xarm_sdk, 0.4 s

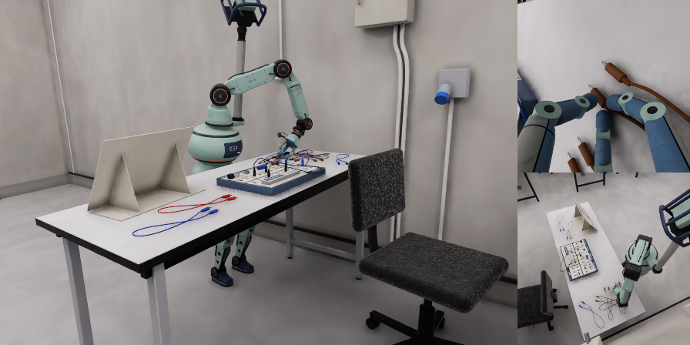R 266 174 767, -17 -72 -67, 15 65 -74, 13, tips 0 -17 147, 12 6 146, -12 6 146. Base. Camera 1510 -1540 1174, -62 75 -23, 78 63 -3
arm.set_servo_cartesian([266.1, 173.8, 766.5, -132.0, -0.2, 167.0])
arm.set_gripper_position(75)
arm.move_thumb(0.0, -17.1, 147.0)
arm.move_index(11.6, 5.7, 146.1)
arm.move_middle(-11.5, 5.7, 146.0)
base.move(0.0, 0.0, 0.0)

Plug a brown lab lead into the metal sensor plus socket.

arm.set_servo_cartesian([265.9, 173.6, 766.0, -131.9, -0.3, 167.0])
arm.set_gripper_position(0)
arm.move_thumb(0.0, -17.0, 146.9)
arm.move_index(-2.8, 0.7, 138.1)
arm.move_middle(2.1, 0.3, 137.3)
base.move(-0.1, -0.2, 0.0)
